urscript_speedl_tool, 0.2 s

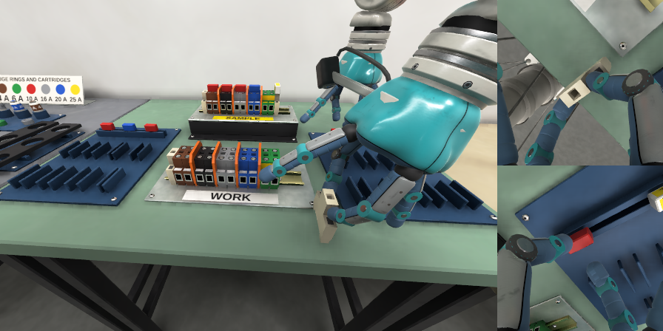R 204 151 380, 0 100 1, 18 1 -98, 22, tips 0 -18 123, 96 0 108, 0 17 123, -90 0 114. L 96 152 143, -34 94 3, 10 0 99, 17, tips 0 15 122, 82 0 119, 0 -15 123, -81 0 119. Base. Head 7 36. Camera 208, 0 59 81, 100 0 0

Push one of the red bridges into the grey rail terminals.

speedl(in_tool([0.000, 0.000, 0.000, 0.00, 0.00, 0.00]), a=5) # right
rq_move(210) # right
set_thumb([0.000, 0.000, 0.000]) # right
set_index([0.000, 0.000, 0.000]) # right
set_middle([0.000, 0.000, 0.000]) # right
set_ring([0.000, 0.000, 0.000]) # right
speedl(in_tool([0.066, 0.136, -0.039, 0.04, 0.00, -0.05]), a=5) # left
rq_move(251) # left
set_thumb([0.000, 0.000, 0.000]) # left
set_index([0.000, 0.000, 0.000]) # left
set_middle([0.000, 0.003, -0.005]) # left
set_ring([0.011, 0.000, 0.005]) # left
set_base([0.000, 0.000, 0.00])
set_head([0.00, 0.00])
